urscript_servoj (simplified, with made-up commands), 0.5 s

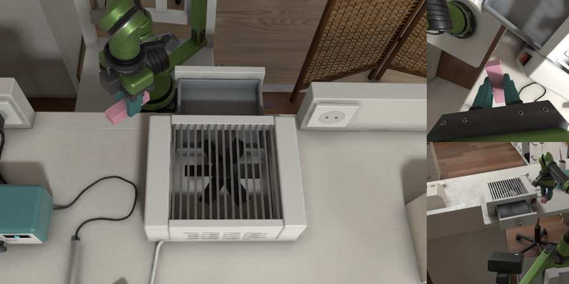R joints 12 -20 -21 95 -57 126 14, 161 -178 86, -1 -10 -100, 100 -5 0, 25. Camera 568 -419 842, -28 35 -89, 72 69 5
servoj([0.2105, -0.3469, -0.3598, 1.6525, -0.9909, 2.2038, 0.2449])
rq_move(186)

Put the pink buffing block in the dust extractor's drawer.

servoj([0.0549, -0.3888, -0.1914, 1.6167, -1.0456, 2.3676, 0.0599])
rq_move(195)
